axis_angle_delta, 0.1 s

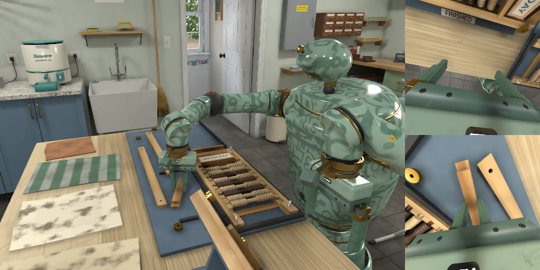R 609 -61 915, 1 -1 -100, 91 -41 1, 23. L 415 378 1040, 0 0 -100, 0 -100 0, 110. Base. Camera 803 748 1420, -30 -88 -37, -94 33 -1

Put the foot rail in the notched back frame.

right position: -0.1 0.1 2.7; rotation: -0.02 0.08 -1.00 0.5; gripper: 1.3
left position: 0.0 0.0 0.0
base: 0.0 0.0 0.0
